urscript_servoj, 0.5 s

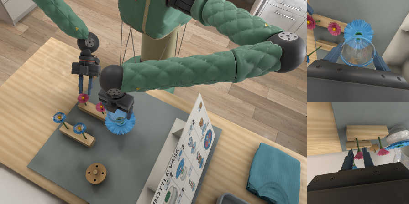R joints 124 18 -130 128 33 -49 113, 681 87 953, 68 37 -63, -48 88 0, 26. L joints 128 52 -123 113 109 -80 61, 707 290 1049, 0 0 -100, -16 99 0, 84. Torso joints 586. Base. Camera 976 546 1807, -44 -20 -88, -55 83 9
servoj([2.1568, 0.3162, -2.2706, 2.2327, 0.5829, -0.8587, 1.9771]) # right
rq_move(194) # right
servoj([2.2289, 0.9140, -2.1499, 1.9647, 1.9078, -1.3965, 1.0712]) # left
rq_move(61) # left
set_torso([0.586])
set_base([0.000, 0.000, 0.0000])

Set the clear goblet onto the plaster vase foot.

servoj([2.1468, 0.3119, -2.2642, 2.2297, 0.5902, -0.8687, 1.9692]) # right
servoj([2.2289, 0.9151, -2.1494, 1.9646, 1.9086, -1.3960, 1.0690]) # left
rq_move(93) # left
set_base([0.000, 0.000, 0.0001])
